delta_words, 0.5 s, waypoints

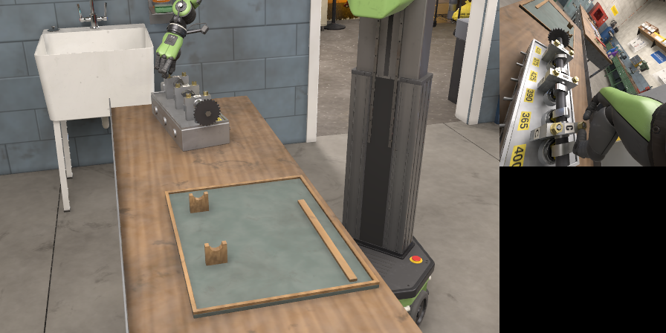R -277 560 1866, -24 97 7, -24 1 -97, 10, tips 17 29 106, 18 65 108, 6 43 74, -10 41 66. Base. Camera 1562, -1 43 90, 100 1 0

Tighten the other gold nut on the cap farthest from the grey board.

R right 2 away 1 tipright 1 close 6t500504500i500495500m500500499r500500500 B500500500
